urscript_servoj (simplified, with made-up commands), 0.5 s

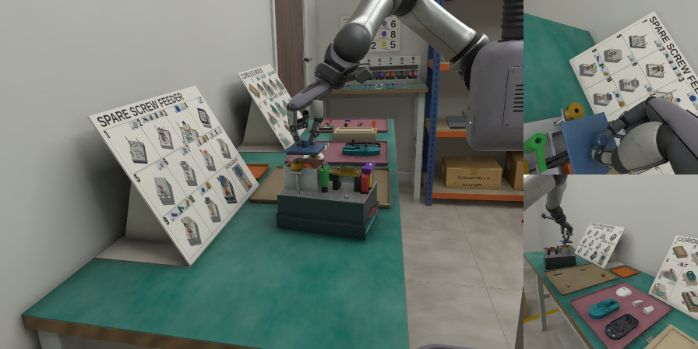R joints 134 0 64 97 -85 -51 78, 450 179 172, 0 1 -100, 94 35 0, 4, tips 13 29 105, 13 53 106, 5 37 57, -8 35 50. Torso joints 690. Base. Camera 299 1001 369, 27 -91 -30, -96 -27 -6
servoj([2.3346, -0.0019, 1.1162, 1.6942, -1.4826, -0.8816, 1.3619])
rq_move(244)
set_thumb([0.013, 0.029, 0.105])
set_index([0.013, 0.053, 0.106])
set_middle([0.005, 0.037, 0.057])
set_ring([-0.008, 0.035, 0.050])
set_torso([0.690])
set_base([0.000, 0.000, 0.0000])

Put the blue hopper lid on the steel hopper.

servoj([2.3177, -0.0019, 1.0948, 1.7232, -1.5422, -0.8575, 1.4342])
rq_move(255)
set_thumb([0.013, 0.036, 0.103])
set_index([0.014, 0.045, 0.104])
set_middle([0.005, 0.037, 0.056])
